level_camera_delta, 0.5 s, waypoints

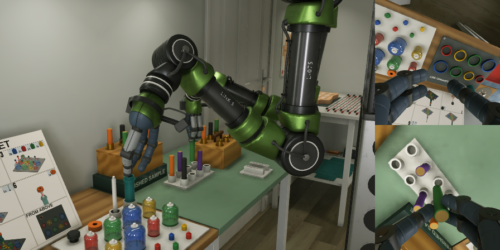R 17 379 1316, 0 100 0, 40 0 -92, 7, tips 0 -11 145, 12 13 147, -12 13 146. L -108 270 725, -28 96 3, -29 -5 -95, 25, tips 0 21 145, 12 -21 146, -12 -20 146. Base. Camera 554, 0 25 97, 100 0 0

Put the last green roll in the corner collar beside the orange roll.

R557443589500500500493t500512495i500489496m500490496 L500500500500500500499t500500500i500500500m500500500 B500500500
